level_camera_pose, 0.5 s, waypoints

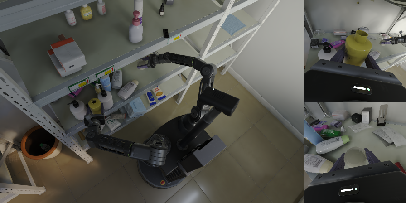R 26 1219 986, -80 58 17, 20 0 98, 67. L -243 1058 499, -14 39 91, 99 0 15, 67. Camera 2312, 9 88 46, 99 -10 0
R506805497420558517520500598067 L439765375486539591599500515067

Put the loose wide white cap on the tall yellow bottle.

R507799491424564515519500598052 L473785385525539589596500472052
